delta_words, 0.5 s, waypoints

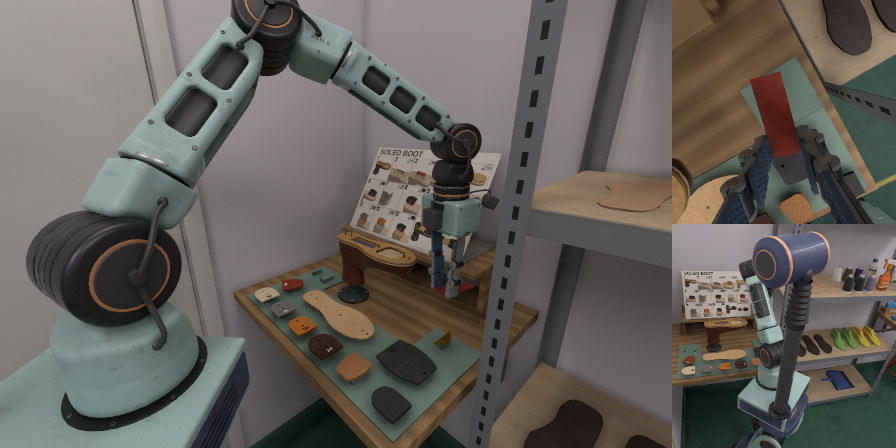R 212 320 548, 2 100 1, 40 0 -92, 29. Base. Camera 1284, -1 32 95, 100 4 0

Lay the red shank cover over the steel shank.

R left 66 up 77 away 99 cw 32 close 10
